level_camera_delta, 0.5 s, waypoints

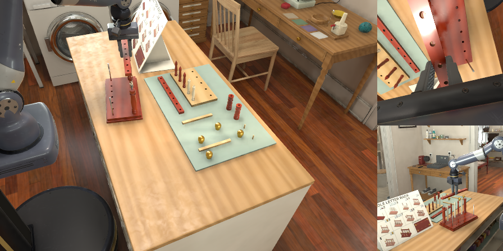R -223 656 1045, 0 100 -2, -98 0 -21, 24. Base. Camera 891, 3 71 70, 100 -4 0

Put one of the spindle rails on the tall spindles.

R502525503500500500476 B500500500
